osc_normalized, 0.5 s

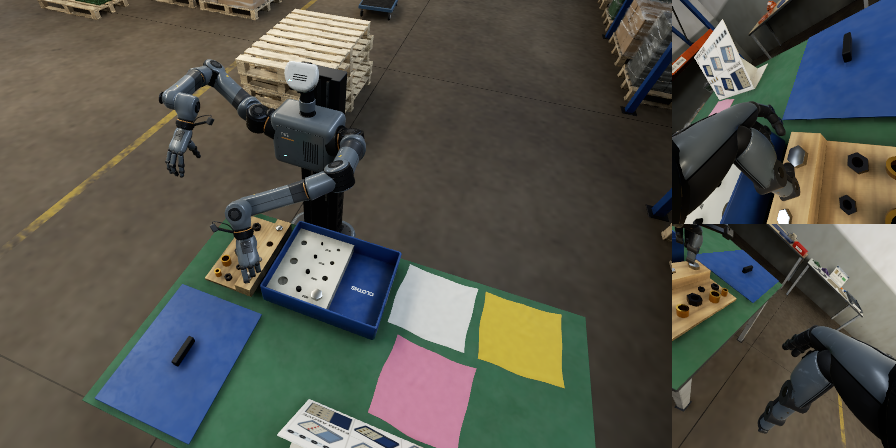R 429 -331 1059, 0 0 -100, 100 0 0, 96, tips 17 -13 122, 29 106 123, 6 107 125, -18 107 121. L 693 74 921, 0 1 -100, -74 -68 0, 27, tips 18 -16 108, 27 -76 109, 6 -44 75, -13 -40 66. Base. Camera 1229 587 1985, -61 -23 -76, -38 92 3

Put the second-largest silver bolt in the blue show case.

[0.000, 0.000, 0.000, 0.000, 0.000, 0.000, -1.00, 0.000, 0.000, 0.000, 0.000, 0.000, 0.000, 0.000, 0.000, 0.000, 0.000, 0.000, 0.000, 0.000, -0.010, -0.048, 0.000, 0.000, 0.000, 0.44, 0.000, 0.000, 0.000, 0.000, 0.000, 0.000, 0.000, 0.000, 0.000, 0.000, 0.000, 0.000, 0.000, 0.000, 0.000]
